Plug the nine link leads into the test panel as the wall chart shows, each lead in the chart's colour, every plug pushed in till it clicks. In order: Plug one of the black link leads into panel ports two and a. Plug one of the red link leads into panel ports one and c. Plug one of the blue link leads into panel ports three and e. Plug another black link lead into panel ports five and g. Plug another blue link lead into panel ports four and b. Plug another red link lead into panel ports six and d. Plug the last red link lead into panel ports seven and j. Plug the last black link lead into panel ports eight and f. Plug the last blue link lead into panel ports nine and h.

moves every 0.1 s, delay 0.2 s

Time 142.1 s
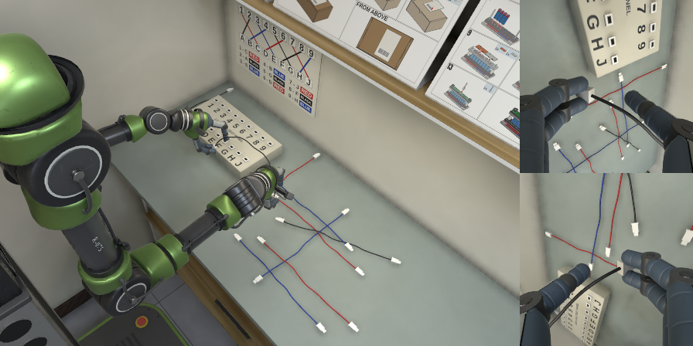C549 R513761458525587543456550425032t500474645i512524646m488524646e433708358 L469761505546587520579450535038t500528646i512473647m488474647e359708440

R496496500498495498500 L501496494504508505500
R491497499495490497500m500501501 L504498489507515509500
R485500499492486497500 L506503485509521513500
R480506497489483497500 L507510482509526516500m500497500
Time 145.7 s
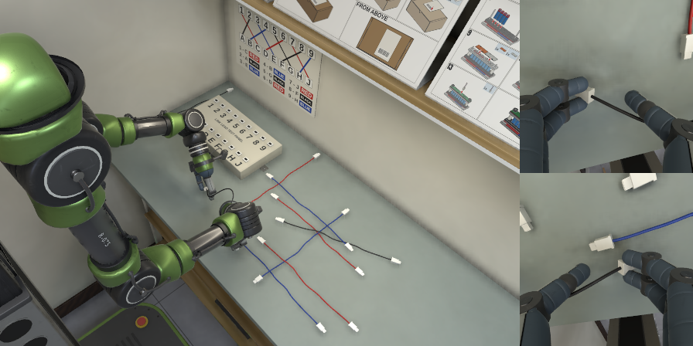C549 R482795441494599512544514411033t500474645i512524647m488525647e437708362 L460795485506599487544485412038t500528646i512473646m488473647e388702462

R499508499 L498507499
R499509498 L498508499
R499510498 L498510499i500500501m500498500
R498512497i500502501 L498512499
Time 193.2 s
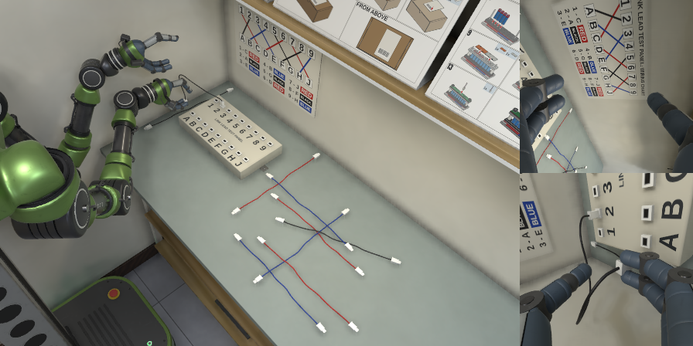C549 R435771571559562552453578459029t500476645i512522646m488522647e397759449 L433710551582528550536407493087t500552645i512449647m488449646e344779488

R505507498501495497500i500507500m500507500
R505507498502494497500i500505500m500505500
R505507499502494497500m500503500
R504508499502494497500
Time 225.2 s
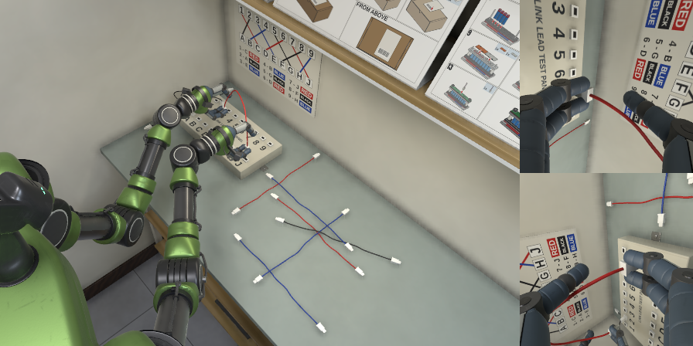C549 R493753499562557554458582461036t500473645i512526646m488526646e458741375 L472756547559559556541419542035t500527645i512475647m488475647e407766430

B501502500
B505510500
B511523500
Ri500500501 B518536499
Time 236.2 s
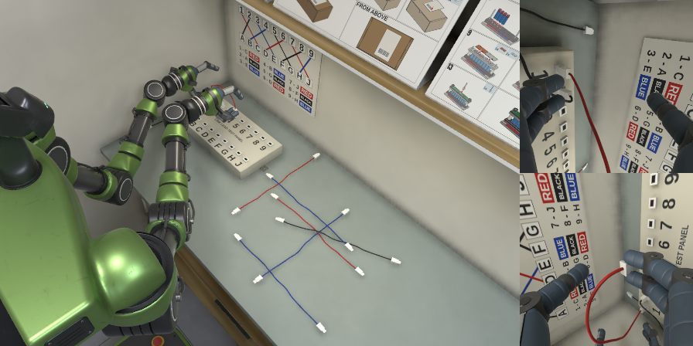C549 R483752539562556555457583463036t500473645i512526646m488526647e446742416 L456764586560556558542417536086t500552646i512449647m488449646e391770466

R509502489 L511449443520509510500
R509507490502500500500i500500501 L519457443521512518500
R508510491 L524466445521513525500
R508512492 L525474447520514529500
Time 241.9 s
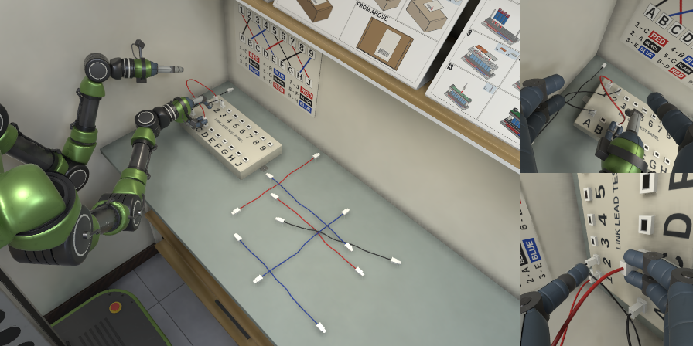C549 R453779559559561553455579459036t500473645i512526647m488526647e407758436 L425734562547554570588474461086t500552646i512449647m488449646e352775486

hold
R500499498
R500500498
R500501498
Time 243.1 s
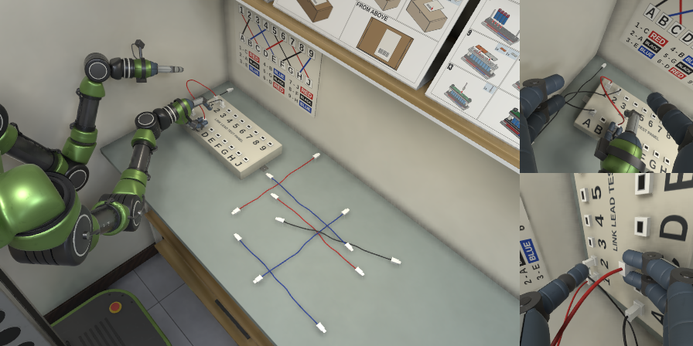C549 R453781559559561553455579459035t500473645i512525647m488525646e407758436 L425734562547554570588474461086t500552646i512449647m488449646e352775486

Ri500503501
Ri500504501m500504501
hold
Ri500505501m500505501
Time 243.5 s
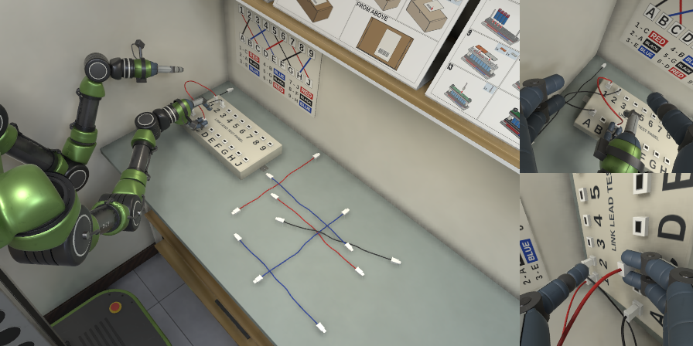C549 R453781559559561553455579459034t500473645i512524646m488524646e407758436 L425734562547554570588474461086t500552646i512449647m488449646e352775485

hold
Rt500513500
Rt500523496
Rt500524495
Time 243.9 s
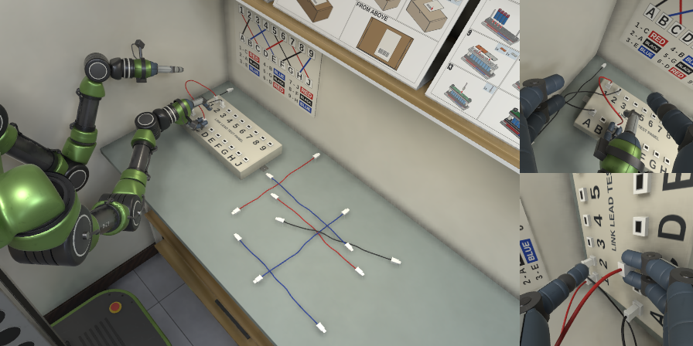C549 R453781559559561553455579459034t500473645i512524646m488524646e407758436 L425734562547554570588474461086t500552646i512449647m488449646e352775486

Rt500523493
hold
hold
Rm500503501
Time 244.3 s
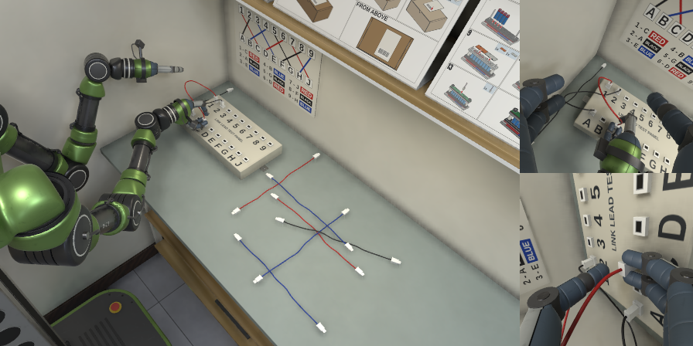C549 R453781559559561553455579459010t500497641i512524646m488525646e407758436 L425734562547554570588474461086t500552646i512449647m488449646e352775486

Ri500502501
hold
hold
R502504498
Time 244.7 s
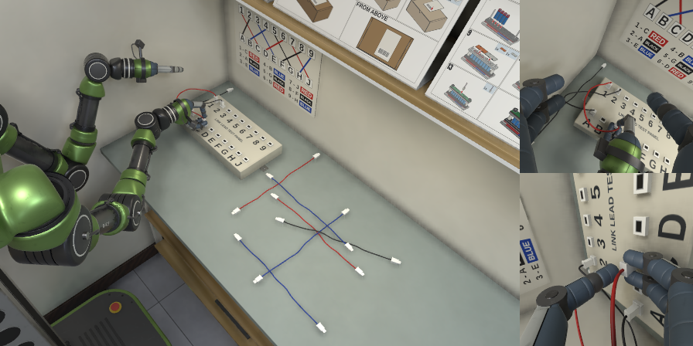C549 R453781559559561553455579459005t500504639i512526646m488526646e407758436 L425734562547554570588474461086t500552646i512449647m488449646e352775486

R503507498
R504509498
R503511498
R503512498
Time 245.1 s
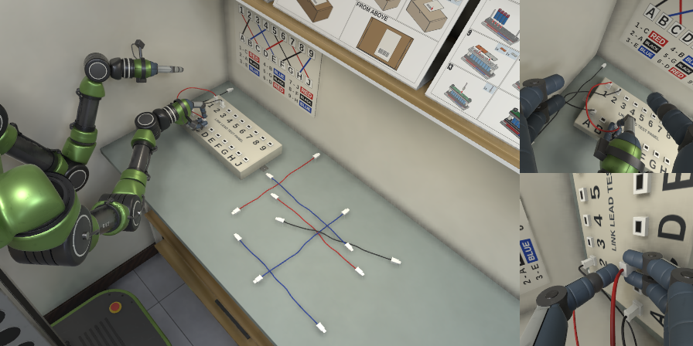C549 R453781559559561553455579459004t500504639i512525646m488526646e407758436 L425734562547554570588474461086t500552646i512449647m488449646e352775486

R503513498
hold
hold
hold
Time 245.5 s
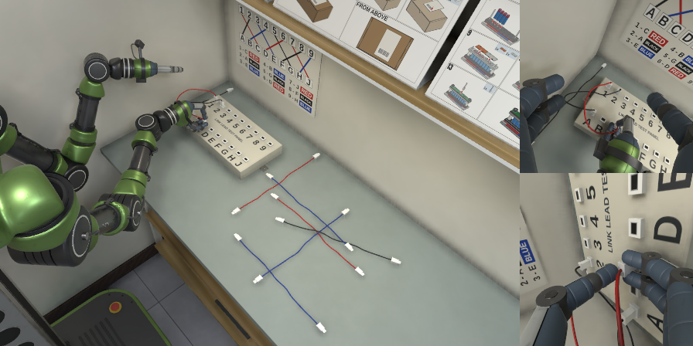C549 R453783559559561553455579460004t500503639i512524646m488524646e407758436 L425734562547554570588474461086t500552646i512449647m488449646e352775486

hold
R503503498t500467506i500501501m500501501
R503498497t500456505i500511501m500510501
R502496497t500448502i500523501m500522501
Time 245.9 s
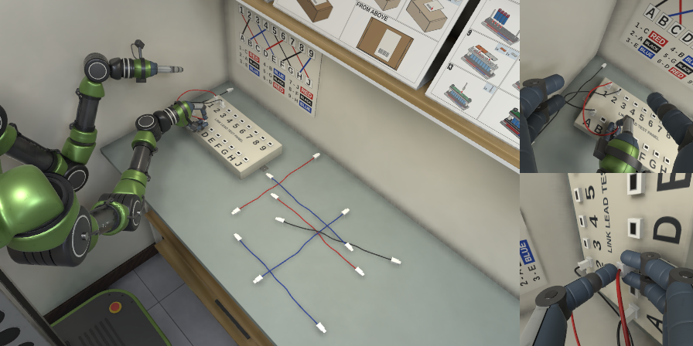C549 R453783559559561553455579460003t500503640i512523646m488523646e407758436 L425734562547554570588474461086t500552646i512449647m488449646e352775486

R502496496t500465499i500536499m500536499
R499498495t500482500i500538498m500538498
R497500493t500495501i500537496m500537496
R497502493i500531495m500531496
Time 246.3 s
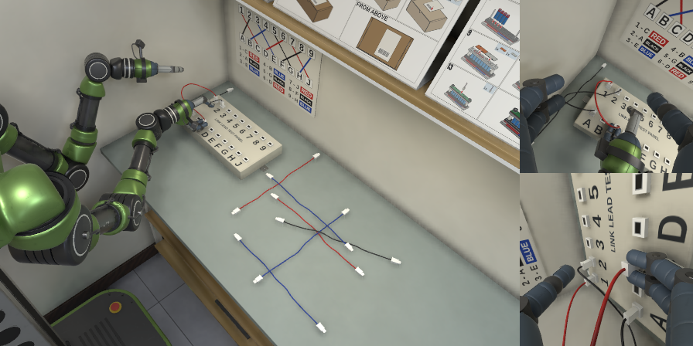C549 R454782559559561553454579460062t500453644i512532646m488532646e407758436 L425734563547554570588474461086t500552646i512449647m488449646e352775486

R497502494499500500500i500520497m500519498
R496501495m500516498
R496498495i500514498m500514498
R496490495i500512499m500512498
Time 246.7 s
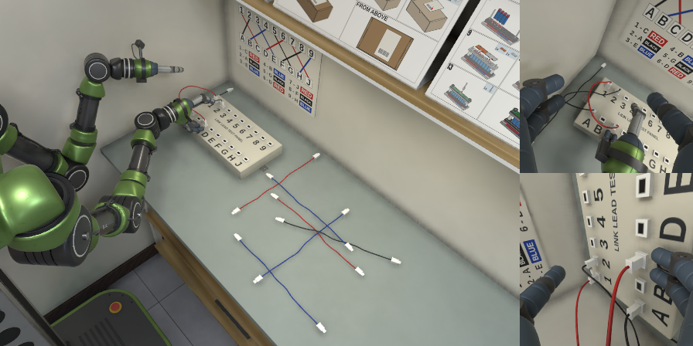C549 R453779558559561553455580460089t500448645i512554645m488554645e407759435 L425734562547554570588474461086t500552646i512449647m488449646e352775486

R497482495i500510499m500510499
R498476496i500506499m500506499
R499473498i500495501m500494501
R499479498i500488502m500488502
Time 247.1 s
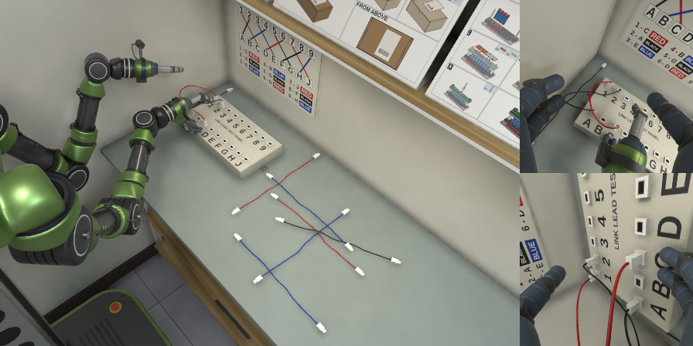C549 R452777557559561552454579459098t500448645i512563645m488563645e407760434 L425734562547554570588474461086t500552646i512449647m488449646e352775486

Ri500487502m500488502
Rm500492501
hold
Rm500498500
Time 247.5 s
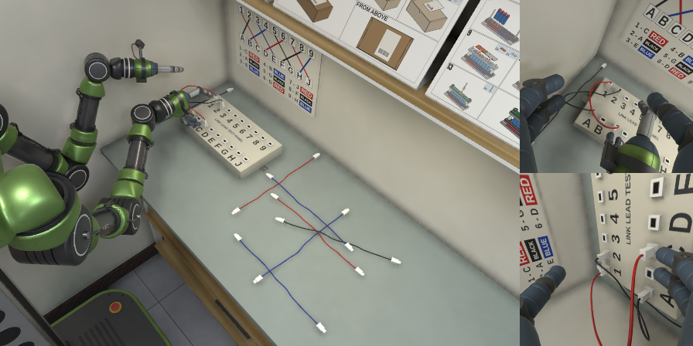C549 R452770557559561553455579459090t500448645i512556646m488555646e406760434 L425734562547554570588474461086t500552646i512449647m488449646e352775486

hold
B501497500
B502489500
B504477500
B506464500
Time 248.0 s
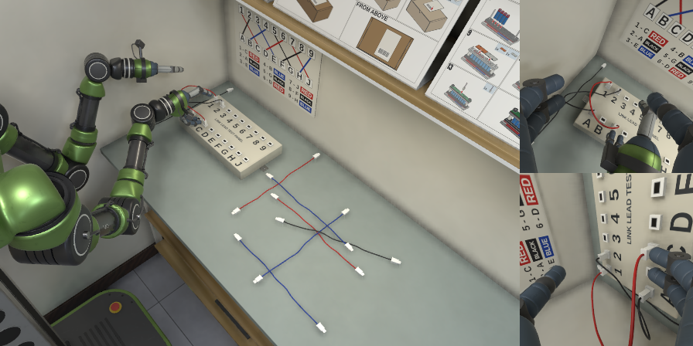C549 R452770557559561553455579459087t500448645i512552646m488552646e407760434 L425734562547554570588474461086t500552646i512449647m488449646e352775485

B509453501
B511444501
B512438501
B512435500
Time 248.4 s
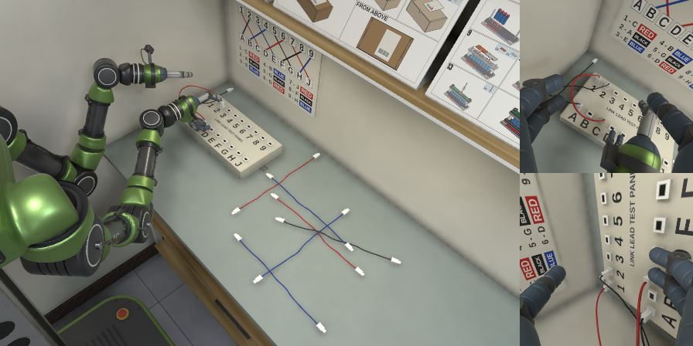C549 R462770548559561553455579459087t500448645i512552646m488552646e417760425 L436734554547554570588474461086t500552646i512449647m488449646e363775477

B512434500
B512435500
B511439501
B510445501
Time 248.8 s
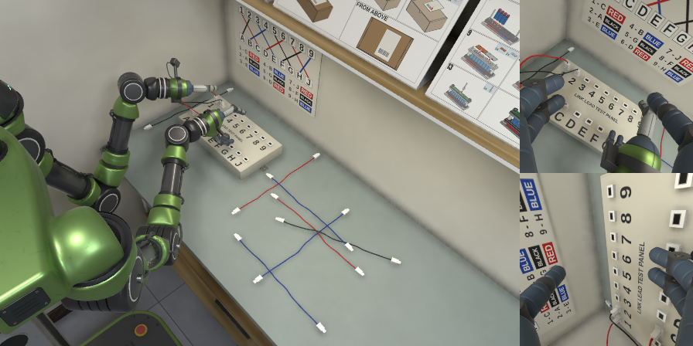C549 R484770531559561553455579459087t500448645i512552646m488552646e439760409 L457734537547554570588474461086t500552646i512449647m488449646e384775460

B508454501
B507464500
B504476500
B502489500
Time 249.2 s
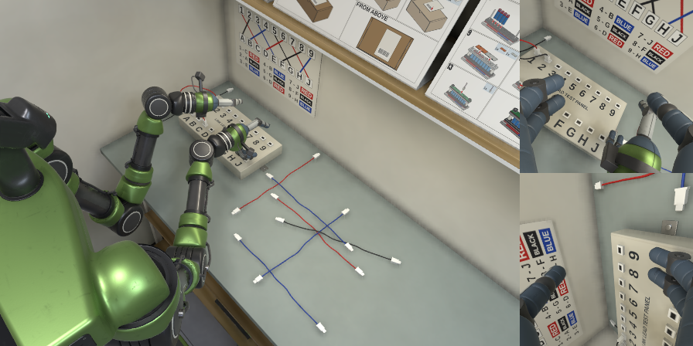C549 R502770517559561553455579459087t500448645i512552646m488552646e457760394 L476734522547554570588474461086t500552646i512449647m488449646e402775445

hold
hold
hold
hold
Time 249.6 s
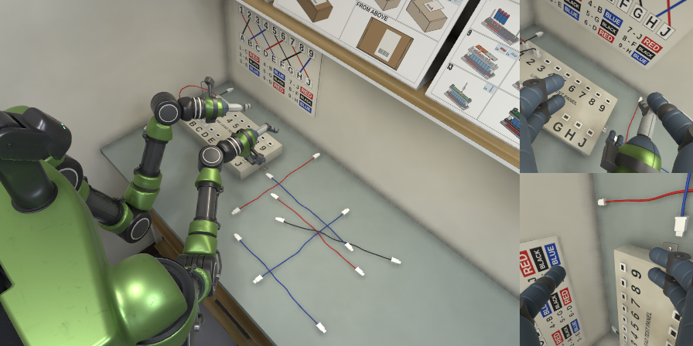C549 R507770513559561553455579459087t500448645i512552646m488552646e462760390 L481734518547554570588474461086t500552646i512449647m488449646e407775441

hold
hold
hold
hold
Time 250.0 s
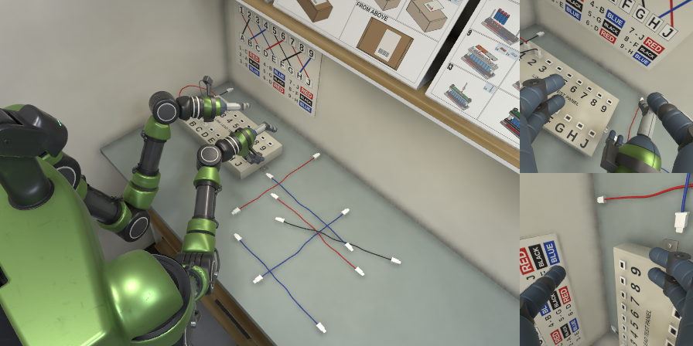C549 R507770513559561553455579459087t500448645i512552646m488552646e462760390 L480734519547554570588474461086t500552646i512449647m488449646e407775442

hold
hold
hold
R501493493506497500500t500493500i500506500m500506500 L504504496499501501500t500507500i500493500m500494500
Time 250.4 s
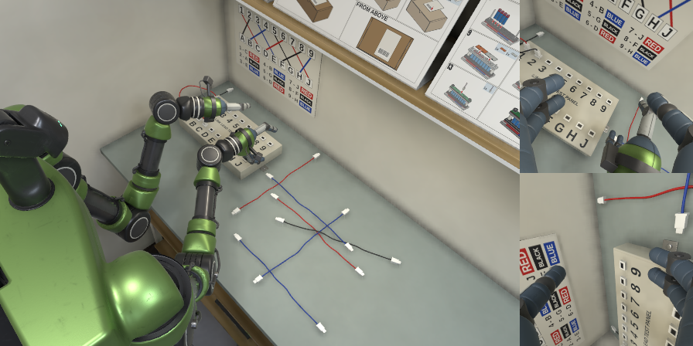C549 R507770513559561553455579459087t500448645i512552646m488552646e462760390 L480734519547554570588474461086t500552646i512449647m488449646e407775442

R502486487513493500500t500485500i500515500m500514500 L508511494498502503500t500515500i500485500m500485500
R506478476521487500500t500483500i500517500m500517500 L515520489495505505500t500517500i500483500m500483500
R512473466525483499500 L522527485493507507500
R520474457523479496500 L528532482491510508500
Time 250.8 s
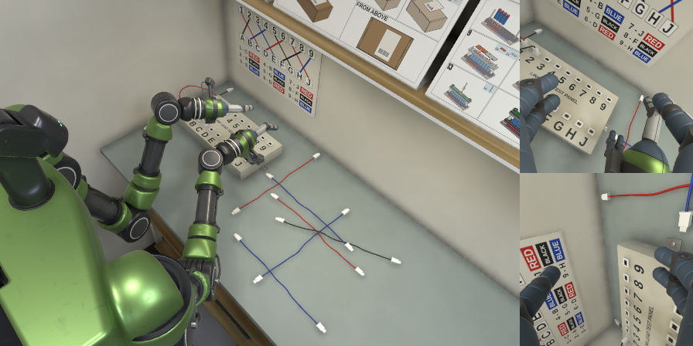C549 R507768512556557560456582463104t500439646i512560647m488560647e462762387 L482736518547556569588475460105t500561646i512440647m488440647e408775441

R527478452518477493500 L532535481491511509500m500498500
R532484451510477489500 L532535481490511509500
R533489452504478487500 L530533483491510509500
R529493460500483488500 L524526486492508507500
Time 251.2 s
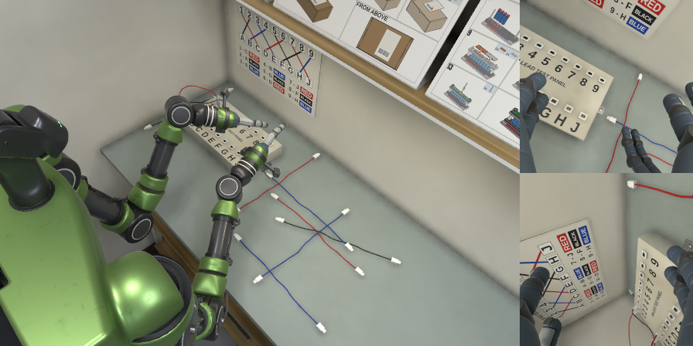C549 R513760499542538583467591475122t500430645i512569646m488569646e467774369 L491747513548566558586479453122t500570646i512431647m488431646e410775441

R523497469499488490500 L517518489494507505500
R517498477498491493500 L512513492495505504500
R515499480498493494500 L510511493496504504500
R515499481498493494500 L510511494496504504500
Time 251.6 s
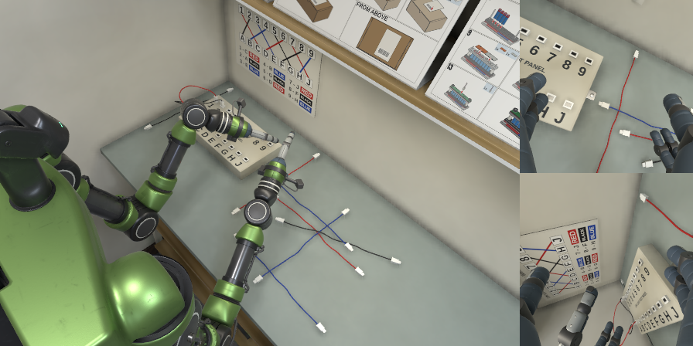C549 R522758487530532590484594471122t500430645i512569646m488569646e470778356 L499756508547574547583481447122t500570646i512431647m488431646e413774442

R521502475496491492500 L514514491495505505500
R530504466494488489500 L519520489494507507500
R537508459491486486500 L523524487492509508500
R541512456488484485500 L524527486491509510500
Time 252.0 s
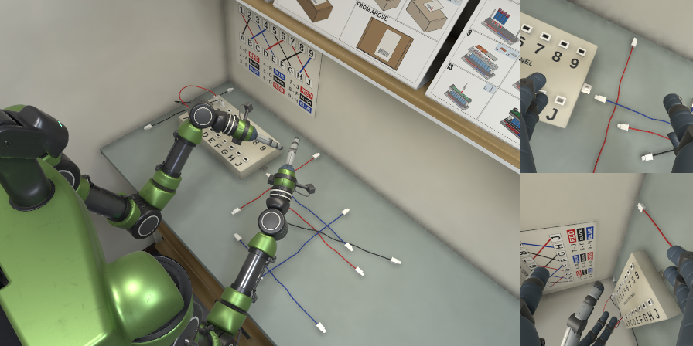C549 R528758481524533591494594467122t500430645i512569646m488569646e472779352 L502761506546579541581482444122t500570646i512431647m488431646e416773443

R540516458483483483500 L524528487490509510500
R539520460478483483500 L523528487489509511500
R537525464474483483500 L522527489489509511500
R535527467470484485500 L520526490489509511500
